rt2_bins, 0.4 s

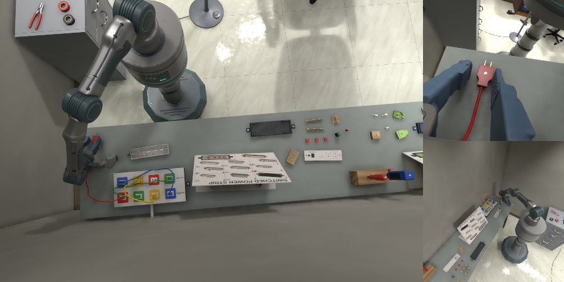R 432 -352 19, -75 16 -64, 21 98 -1, 41. Base. Camera 689 221 1307, -14 2 -99, 11 99 1

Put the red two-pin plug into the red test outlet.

0 128 128 128 128 128 128 200 128 128 128
